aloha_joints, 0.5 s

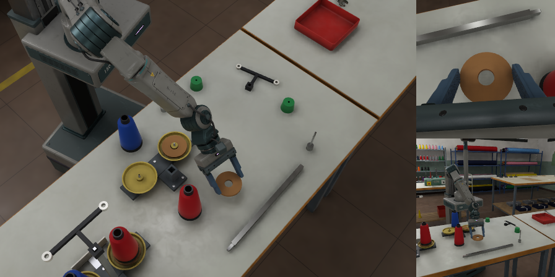R joints 43 59 33 96 -127 25 -70, 706 -234 61, 62 -26 -74, -39 -92 0, 76. Torso joints 538. Base. Camera 911 -770 1264, -23 46 -86, 89 46 0
[0.742, 1.022, 0.582, 1.683, -2.211, 0.440, -1.227, 0.69, 0.538, 0.000, 0.000, 0.000]

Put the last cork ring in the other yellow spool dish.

[1.025, 0.770, 0.731, 2.040, -2.427, 0.334, -1.165, 0.60, 0.537, 0.000, 0.000, 0.000]
